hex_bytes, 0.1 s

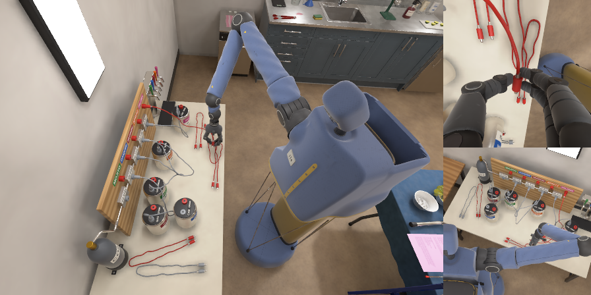R 17 1276 925, -1 99 -10, 100 0 -5, 9, tips 0 -17 175, 15 12 177, -15 17 177. Base. Camera 1460, 5 82 57, 100 -6 0

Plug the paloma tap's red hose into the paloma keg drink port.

76F7677428287C09FEFFF800800800800800800800800800800800800
